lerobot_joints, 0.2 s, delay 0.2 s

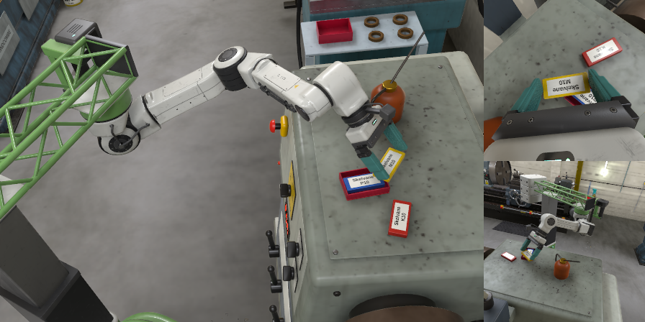R joints 43 107 78 76 94 70 -27, 463 -723 66, -7 -64 -77, -99 11 0, 89. Torso joints 594. Camera -293 -859 943, 53 39 -75, 48 -87 -11
{"j1.pos": 43.0, "j2.pos": 106.9, "j3.pos": 77.8, "j4.pos": 76.2, "j5.pos": 94.0, "j6.pos": 69.7, "j7.pos": -27.4, "grip.pos": 95, "t1.pos": 594.5}

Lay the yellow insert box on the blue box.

{"j1.pos": 41.7, "j2.pos": 104.1, "j3.pos": 71.7, "j4.pos": 75.4, "j5.pos": 85.2, "j6.pos": 71.4, "j7.pos": -7.3, "grip.pos": 90, "t1.pos": 594.5}
